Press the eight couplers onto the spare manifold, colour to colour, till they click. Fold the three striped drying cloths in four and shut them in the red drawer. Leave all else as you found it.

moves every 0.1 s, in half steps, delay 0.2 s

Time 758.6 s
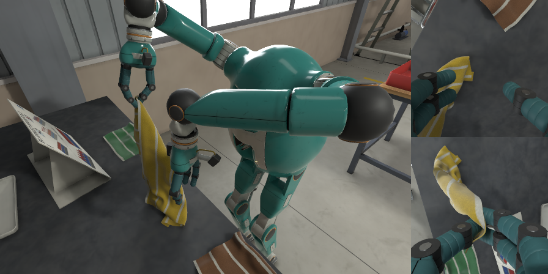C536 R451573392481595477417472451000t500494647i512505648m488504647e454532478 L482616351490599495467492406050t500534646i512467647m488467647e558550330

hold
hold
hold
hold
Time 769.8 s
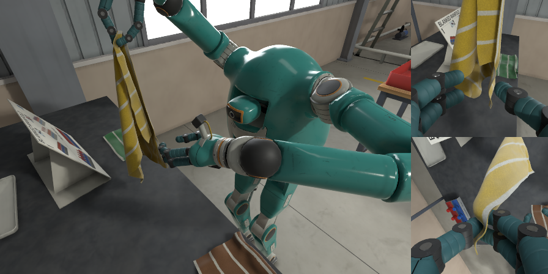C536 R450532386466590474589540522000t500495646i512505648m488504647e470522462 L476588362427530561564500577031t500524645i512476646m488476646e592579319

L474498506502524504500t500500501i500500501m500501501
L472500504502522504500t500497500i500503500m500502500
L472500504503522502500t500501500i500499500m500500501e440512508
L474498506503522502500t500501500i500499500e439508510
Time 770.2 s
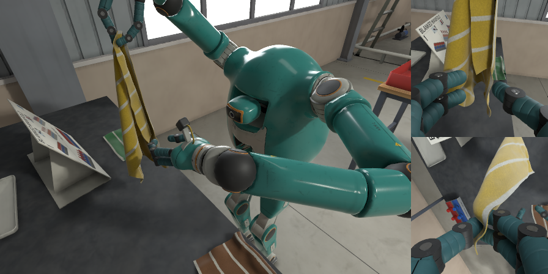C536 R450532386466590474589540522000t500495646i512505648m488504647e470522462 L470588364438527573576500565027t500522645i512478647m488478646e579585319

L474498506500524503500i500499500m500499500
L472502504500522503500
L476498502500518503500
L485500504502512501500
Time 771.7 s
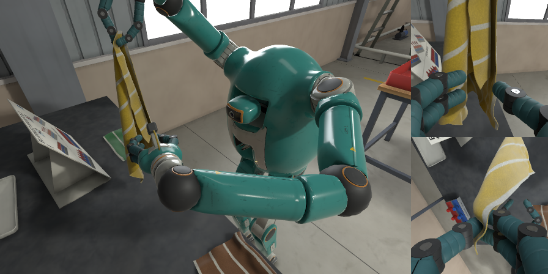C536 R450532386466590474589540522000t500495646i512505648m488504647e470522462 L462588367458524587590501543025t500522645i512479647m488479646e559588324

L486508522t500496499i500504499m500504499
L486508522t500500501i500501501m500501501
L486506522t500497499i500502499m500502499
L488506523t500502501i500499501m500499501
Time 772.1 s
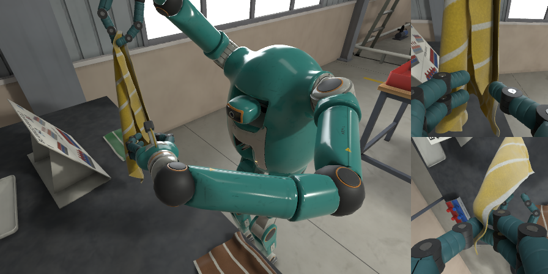C536 R450532386466590474589540522000t500495646i512505648m488504647e470522462 L459590371458524587590501543018t500518645i512482646m488482646e557589325

L488508523t500501500m500500501
L490508525t500501501i500499501m500499501
L491506526
L492506524
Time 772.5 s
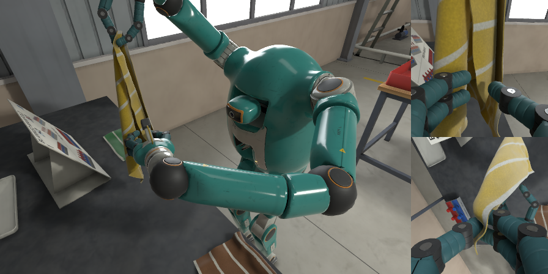C536 R450532386466590474589540522000t500495646i512505648m488504647e470522462 L456591376458524587590501543019t500519645i512482647m488482647e554590326

L496506519
L497504515
hold
hold
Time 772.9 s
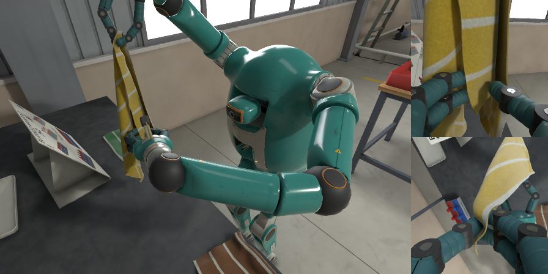C536 R450532386466590474589540522000t500495646i512505648m488504647e470522462 L455592381458524587590501543019t500518646i512482647m488482647e553591327

hold
hold
hold
hold
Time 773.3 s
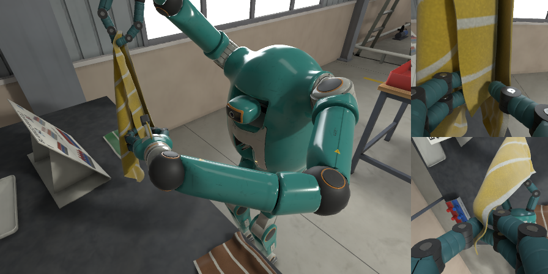C536 R450532386466590474589540522000t500495646i512505648m488504647e470522462 L455592381458524587590501543019t500518646i512482647m488482647e553591327

hold
hold
hold
Lt500496500i500505500m500505500
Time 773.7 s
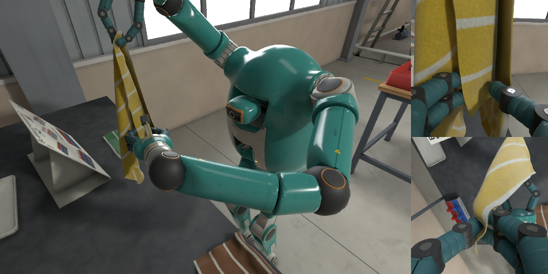C536 R450532386466590474589540522000t500495646i512505648m488504647e470522462 L455592381458524587590501543019t500518646i512482647m488482647e553591327

Lt500495500i500506500m500506500
Lt500495500i500506500
Lt500495500i500506500m500506500
Lt500495500i500506500m500506500
Lt500495500i500506500m500506500
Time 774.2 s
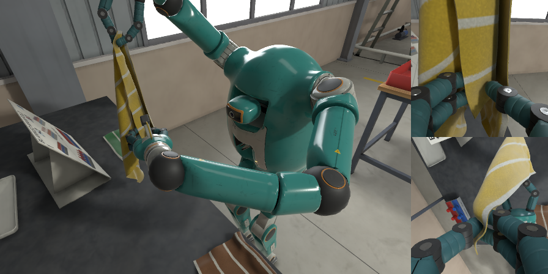C536 R450532386466590474589540522000t500495646i512505648m488504647e470522462 L455592381458524587590501543009t500514646i512488647m488487647e553591327

Lt500495500i500506500m500506500
Lt500495500i500506499m500506499
Lt500495500i500507499m500506499
Lt500494499m500506499
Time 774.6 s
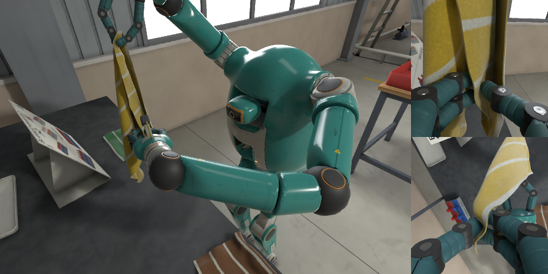C536 R450532386466590474589540522000t500495646i512505648m488504647e470522462 L455592381458524587590501543000t500508646i512494647m488494647e553591327

Lt500496499i500503499m500503499
Lt500492496i500506497m500507497
Lt500489495i500509496m500509496
hold
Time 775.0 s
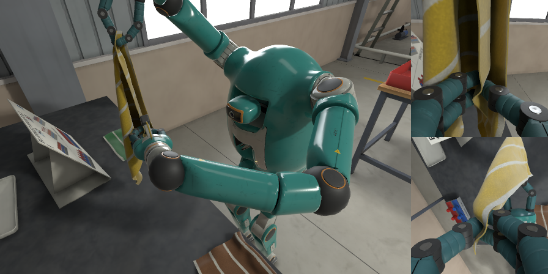C536 R450532386466590474589540522000t500495646i512505648m488504647e470522462 L455592381458524587590501543000t500507647i512496648m488495648e553591327

Lm500509496
hold
hold
hold
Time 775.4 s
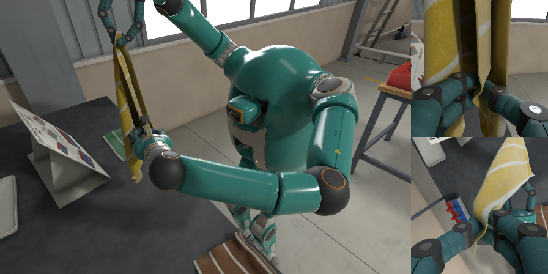C536 R450532386466590474589540522000t500495646i512505648m488504647e470522462 L455592381458524587590501543000t500507647i512496647m488495648e553591327

hold
hold
hold
hold
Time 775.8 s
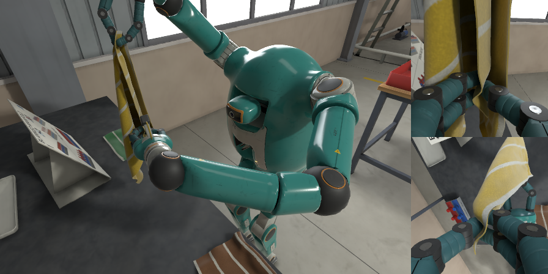C536 R450532386466590474589540522000t500495646i512505648m488504647e470522462 L455592381458524587590501543000t500507647i512496647m488495648e553591327

hold
hold
hold
hold
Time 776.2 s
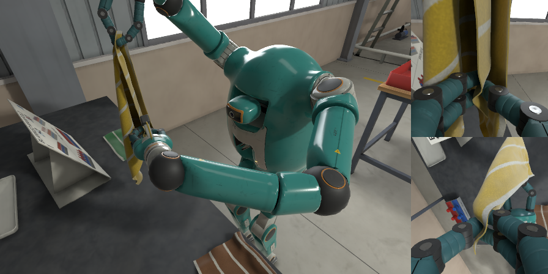C536 R450532386466590474589540522000t500495646i512505648m488504647e470522462 L455592381458524587590501543000t500507647i512496647m488495648e553591327

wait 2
R499502502499498502500 L505496494497500498500t500488495i500510496m500510496
R496504505496494499500 L511492485494498495500t500486493i500511495m500512495
R494506508493492500500 L518488476490496493500t500485493i500512495e521464488
R492508511491488499500 L522486469486496492500
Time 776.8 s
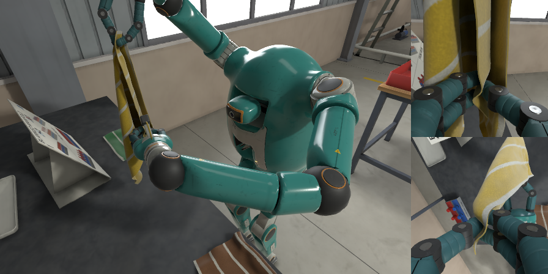C536 R450532386466590473589540523000t500495646i512505648m488504647e469522464 L455592380458525587590501544000t500507647i512496648m488496648e554590326

R493508513491488499500e472510539 L525482466484496491500
R492510511488488499500e471510541 L523484468484496491500
R492510511488488499500 L523482468484496491500
R492510511491488499500 L523484468484494491500
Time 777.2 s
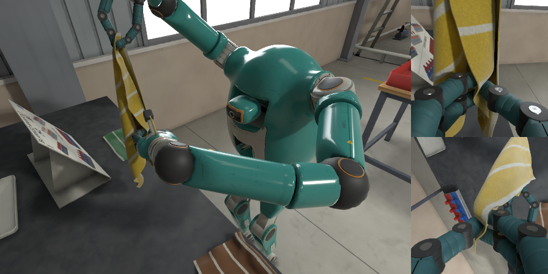C536 R449534389469588464587541527000t500495646i512505648m488504647e463525472 L460589374456536582588500547000t500507646i512497648m488496648e560581324

R492508511491488499500 L521478471483494493500
R492506511490488497500 L518476476480494493500
R490508510491488496500 L515476483477494494500
R489508512492488497500 L512474487476494495500
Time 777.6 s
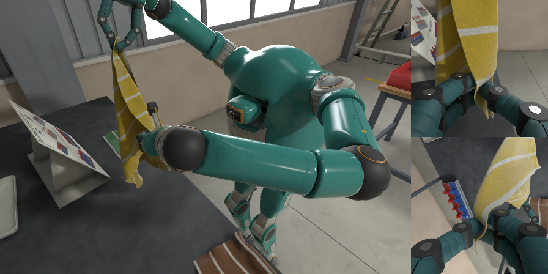C536 R447536391474585455584543532000t500495646i512505648m488504647e457528479 L465585367455549575586501551000t500507646i512497648m488496647e564573323

R489508512492488497500 L512472484476494495500
R492508511492488497500 L512472484475494497500
R492508511492490497500 L511472485475492497500
R492508511491490496500 L512472487476492495500
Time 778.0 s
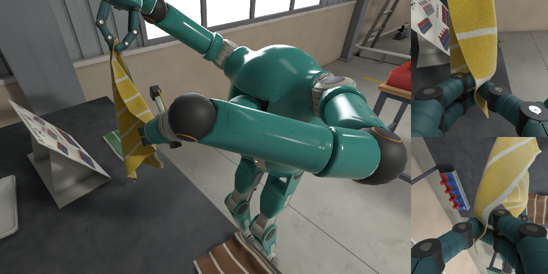C536 R445537393480583448582543537000t500495646i512505648m488504647e453532485 L467579363454563563584507554000t500506646i512496648m488497647e566564324

R490508510491488496500 L511472485476494495500
R489508512492488497500 L511474485476494495500
R490508510492488497500 L509472487475492497500m500511495
R491508509491488496500 L509470487475492497500
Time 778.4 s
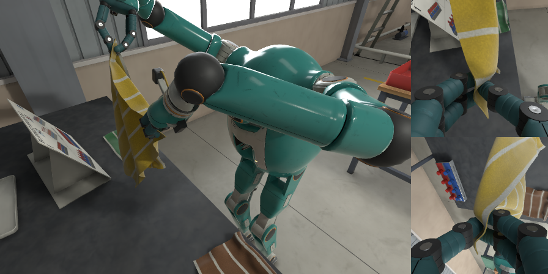C536 R443539395487580441580543541000t500495646i512505648m488504647e449537490 L470574359453574548581515557000t500506646i512496648m488497647e567556325

R491508509491488496500 L508466489476494495500i500512494
R493508507494490495500 L506462492476494495500
R494510505494490495500 L505460494475492497500
R494510505494490495500e493512520 L503460492475492497500e491456523
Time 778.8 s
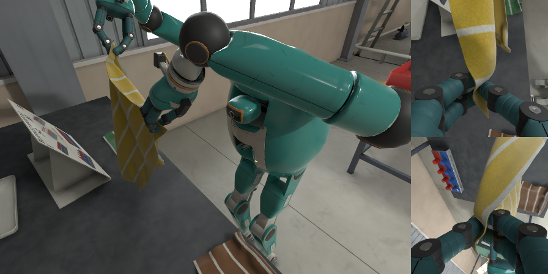C536 R442541397494576435578544545000t500495646i512505648m488504647e447541495 L472567356453582532579523558000t500506646i512496648m488497647e567548328

R496508505494490495500 L502458494476494495500
R496506505492490494500 L504458495476494495500
R494508505492490494500 L504458495476492495500
R494510505494490495500 L503458492476492495500
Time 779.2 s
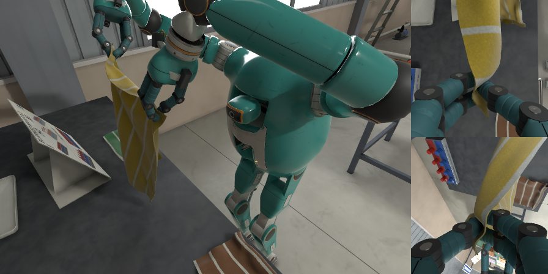C536 R441543398502573432576543548000t500496646i512505648m488504647e445545498 L473558354454588514576531557000t500506646i512496648m488497647e564539333

R495508504494492495500 L503458492475494497500
R495508504495492494500 L505460494475494497500
R496506505496492495500 L502468497481494496500
R498506503497494498500 L501478498485496497500
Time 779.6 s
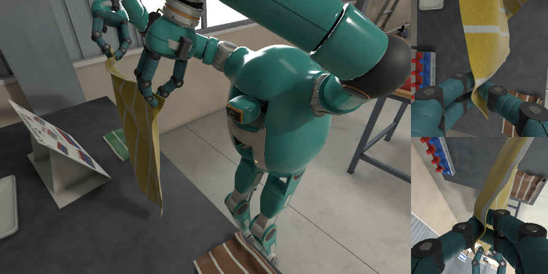C536 R440545399509569428574543551000t500496646i512505648m488504647e443549500 L474548352457590496574539555000t500506646i512496648m488497647e562532339

R497504500 L501490498
R500502500498498499500 L501496498497498500500
hold
R500498500500500500500
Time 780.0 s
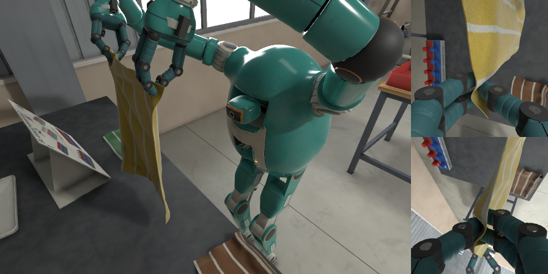C536 R439546399513567427573543553000t500496646i512505648m488504647e443550501 L474544352458590487574542553000t500506646i512496648m488497647e560530341

hold
hold
hold
hold
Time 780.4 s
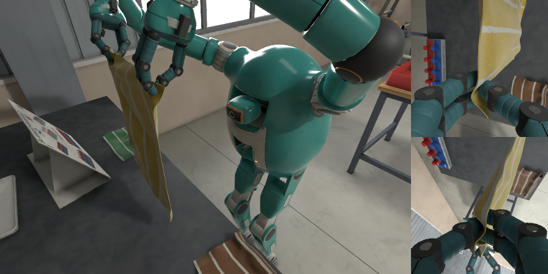C536 R439545399513567427573543553000t500496646i512505648m488504647e443550501 L474544352458590486573542554000t500506646i512496648m488497647e560530342

hold
hold
hold
hold
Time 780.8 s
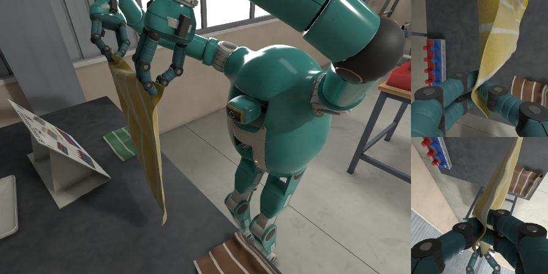C536 R439545399513567427573543553000t500496646i512505648m488504647e443550501 L474544352458590486573542554000t500506646i512496648m488497647e560530341

hold
hold
hold
hold
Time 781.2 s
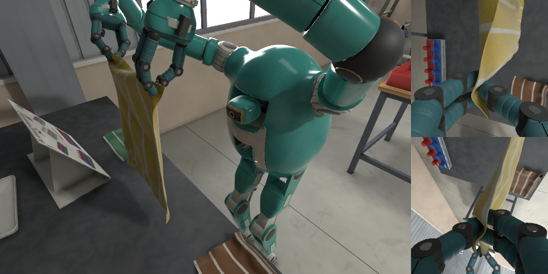C536 R439545399513567427573543553000t500496646i512505648m488504647e443550501 L474544352458590486573542554000t500506646i512496648m488497647e560530341

hold
hold
hold
hold
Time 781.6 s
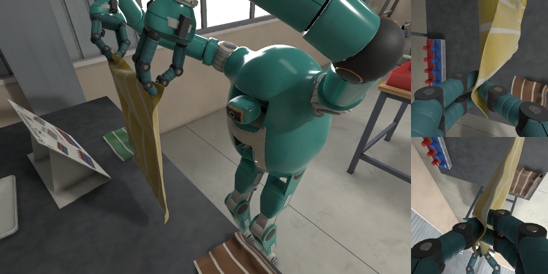C536 R439545399513567427573543553000t500496646i512505648m488504647e443550501 L474544352458590486573542554000t500506646i512496648m488497647e560530341

hold
hold
hold
hold
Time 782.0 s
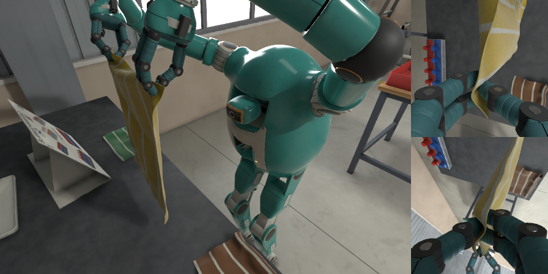C536 R439545399513567427573543553000t500496646i512505648m488504647e443550501 L474544352458590486573542554000t500506646i512496648m488497647e560530341

hold
hold
E500503
E500521
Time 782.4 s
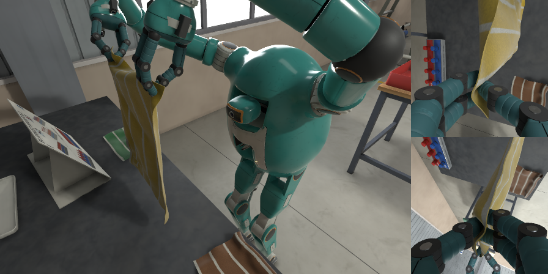C536 R439545399513567427573543553000t500496646i512505648m488504647e443550501 L474544352458590486573542554000t500506646i512496648m488497647e560530341

E500548
E500573
E500580
E500565
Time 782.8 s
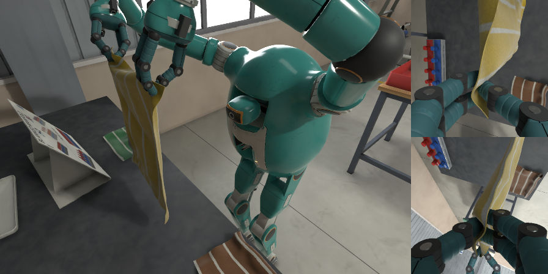C536 R439545399513567427573543553000t500496646i512505648m488504647e443550501 L474544352458590486573542554000t500506646i512496648m488497647e560530341

hold
hold
hold
hold
